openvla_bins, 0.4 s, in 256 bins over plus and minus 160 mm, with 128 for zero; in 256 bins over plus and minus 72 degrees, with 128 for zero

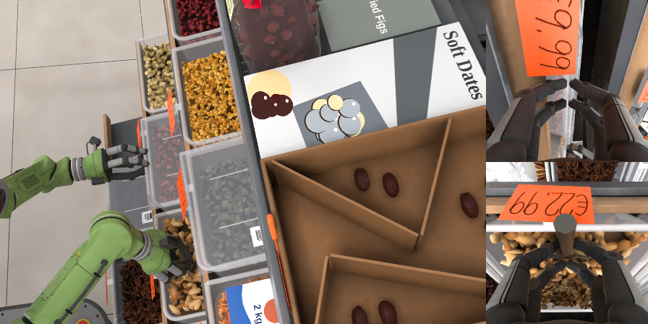R -143 231 1258, 45 36 82, -19 -86 48, 16, tips 18 -16 147, 18 16 146, -18 6 147, -18 -9 147. L -253 -5 1398, 99 -14 9, 1 -48 -88, 2, tips 18 11 145, 18 -7 143, -18 -7 143, -18 10 145. Camera 2070, 8 -49 -87

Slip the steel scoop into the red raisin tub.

128 128 128 128 128 128 0 128 142 123 128 110 120 128 110 118 128 144 119 128 127 128 128 129 127 0 128 126 128 128 133 125 128 133 125 128 125 127
